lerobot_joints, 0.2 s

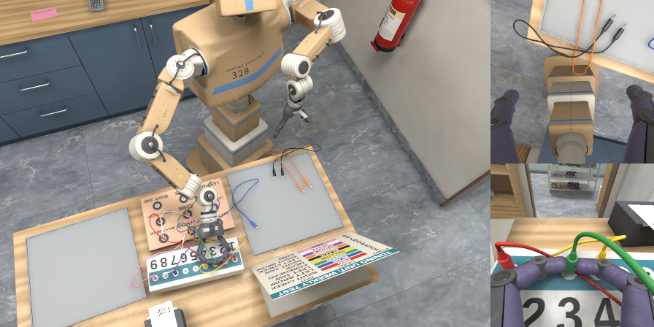R joints 74 63 -112 87 9 -52 -163, 564 -565 88, 80 -47 -38, -49 -87 5, 7, tips 0 -13 130, 0 10 129. L joints 118 -15 -103 78 -76 30 -87, 347 -18 188, 0 0 -100, 0 -100 0, 126, tips 0 75 146, 0 -74 147. Torso joints 529. Base. Camera 806 -690 1310, -34 33 -88, 65 76 3
{"right_j1.pos": 73.9, "right_j2.pos": 62.9, "right_j3.pos": -112.2, "right_j4.pos": 86.8, "right_j5.pos": 8.5, "right_j6.pos": -51.7, "right_j7.pos": -163.1, "right_grip.pos": 5, "right_thumb_x.pos": 0.0, "right_thumb_y.pos": -12.8, "right_thumb_z.pos": 129.5, "right_index_x.pos": 0.0, "right_index_y.pos": 10.4, "right_index_z.pos": 128.5, "left_j1.pos": 117.9, "left_j2.pos": -14.6, "left_j3.pos": -102.8, "left_j4.pos": 77.6, "left_j5.pos": -76.2, "left_j6.pos": 29.7, "left_j7.pos": -87.2, "left_grip.pos": 100, "left_thumb_x.pos": 0.0, "left_thumb_y.pos": 74.6, "left_thumb_z.pos": 146.0, "left_index_x.pos": 0.0, "left_index_y.pos": -74.0, "left_index_z.pos": 146.6, "t1.pos": 529.3, "forward.pos": 0.0, "left.pos": 0.0, "turn_left.pos": 0.0}

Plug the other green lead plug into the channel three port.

{"right_j1.pos": 73.9, "right_j2.pos": 62.7, "right_j3.pos": -112.2, "right_j4.pos": 85.8, "right_j5.pos": 8.6, "right_j6.pos": -50.3, "right_j7.pos": -163.0, "right_grip.pos": 0, "right_thumb_x.pos": 0.0, "right_thumb_y.pos": 0.3, "right_thumb_z.pos": 120.8, "right_index_x.pos": 0.0, "right_index_y.pos": -9.1, "right_index_z.pos": 116.1, "left_j1.pos": 117.9, "left_j2.pos": -14.6, "left_j3.pos": -102.8, "left_j4.pos": 77.5, "left_j5.pos": -76.2, "left_j6.pos": 29.7, "left_j7.pos": -87.2, "left_grip.pos": 100, "left_thumb_x.pos": 0.0, "left_thumb_y.pos": 74.6, "left_thumb_z.pos": 146.0, "left_index_x.pos": 0.0, "left_index_y.pos": -74.0, "left_index_z.pos": 146.6, "t1.pos": 529.3, "forward.pos": 0.0, "left.pos": 0.0, "turn_left.pos": 0.0}
